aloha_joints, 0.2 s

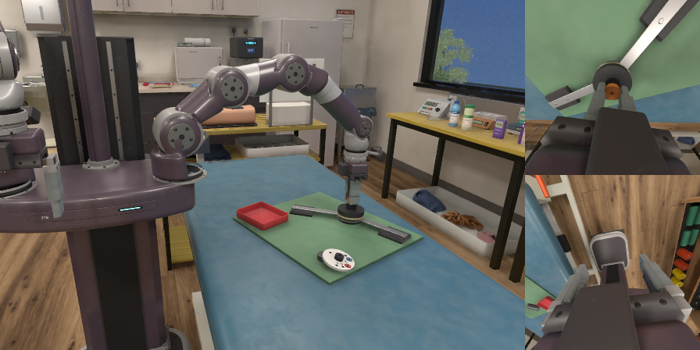R joints -22 -5 21 109 0 55 22, 341 -74 277, 0 0 -100, 0 -100 0, 94. L joints 94 50 17 64 0 49 165, 24 701 81, 0 1 -100, -98 18 0, 27. Torso joints 601. Base. Camera 943 119 518, -90 29 -33, 30 95 1
[1.642, 0.878, 0.293, 1.111, 0.003, 0.849, 2.882, 0.29, -0.381, -0.094, 0.364, 1.910, 0.000, 0.963, 0.381, 1.00, 0.601, 0.000, 0.000, 0.000]

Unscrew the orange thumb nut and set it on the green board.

[1.643, 0.871, 0.291, 1.113, 0.005, 0.855, 2.880, 0.25, -0.380, -0.094, 0.364, 1.910, 0.001, 0.962, 0.380, 1.00, 0.602, 0.000, 0.000, 0.000]
